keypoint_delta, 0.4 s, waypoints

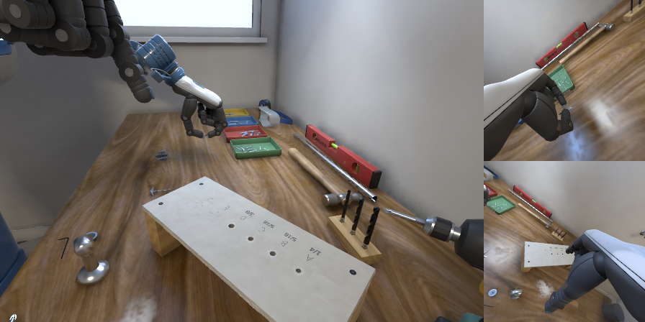R -180 45 252, 0 100 0, 98 0 22, 97, tips 21 -16 175, 22 143 178, 9 62 106, -14 57 94, -30 55 85. L -114 290 750, -1 100 -1, -98 -1 -21, 3, tips 24 -48 155, 26 -81 157, 9 -63 91, -14 -60 82, -31 -58 74. Camera 361, 0 45 89, 100 -1 0

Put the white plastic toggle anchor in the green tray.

R500500500496500499505500501t500500500i500505498m500500501r500500500l500500500 L641517565506500501497500499t501496499i501504498m500500500r500500501l501500500
